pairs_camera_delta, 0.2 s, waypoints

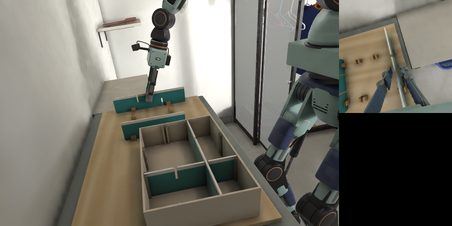R -80 -71 898, -22 90 39, -14 -42 89, 25. Base. Camera 1213, -13 -89 -44

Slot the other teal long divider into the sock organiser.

position x=+0 y=+1 z=+0 rotation rx=+0.0 ry=+0.0 rz=+0.1 grip=-24
